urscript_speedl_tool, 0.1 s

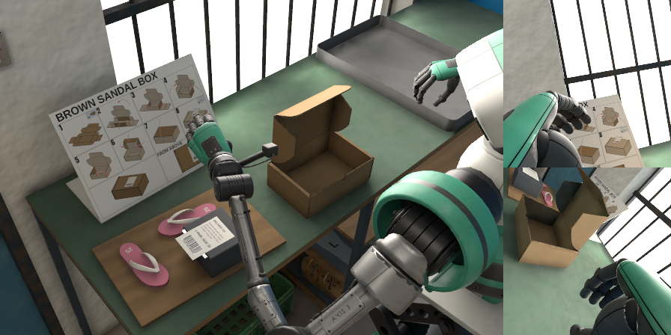R 494 876 1200, -26 97 -1, -97 -26 -3, 35, tips 15 22 124, 21 72 125, 4 72 126, -13 72 122, -27 75 109. L -74 791 944, 2 61 79, 57 65 -51, 60, tips 15 -9 125, 21 -84 125, 4 -84 125, -12 -85 122, -28 -87 109. Base. Camera 1867, 0 69 73, 100 -1 0

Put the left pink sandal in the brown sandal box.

speedl(in_tool([0.000, 0.000, 0.000, 0.00, 0.00, 0.00]), a=5) # right
rq_move(162) # right
set_thumb([0.000, 0.000, 0.000]) # right
set_index([0.000, 0.000, 0.000]) # right
set_middle([0.000, 0.000, 0.000]) # right
set_ring([0.000, 0.000, 0.000]) # right
set_little([0.000, 0.000, 0.000]) # right
speedl(in_tool([-0.073, 0.016, 0.010, -0.50, -0.47, -0.30]), a=5) # left
rq_move(96) # left
set_thumb([0.000, 0.000, 0.000]) # left
set_index([0.000, 0.000, 0.000]) # left
set_middle([0.000, 0.000, 0.000]) # left
set_ring([0.000, 0.000, 0.000]) # left
set_little([0.000, 0.000, 0.000]) # left
set_base([0.000, 0.000, 0.00])
